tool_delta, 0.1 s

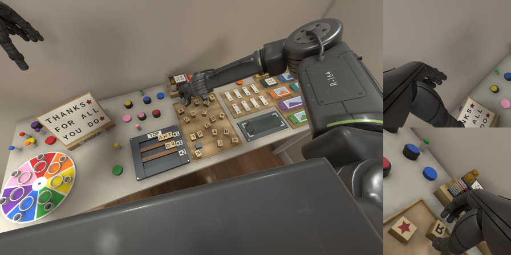R -27 550 446, 0 100 0, -55 0 84, 32, tips 12 17 104, 20 61 105, 6 61 105, -8 33 55, -18 33 50. L -346 197 296, 0 100 0, 22 0 -98, 81, tips 13 10 103, 18 -89 104, 3 -90 105, -11 -90 102, -24 -88 86. Base. Head -13 61. Camera 590, 0 88 48, 100 0 0

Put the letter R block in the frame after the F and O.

R500500507500500500500t500500500i500499500m500499500r500500499l500500499 L500500500500500500500
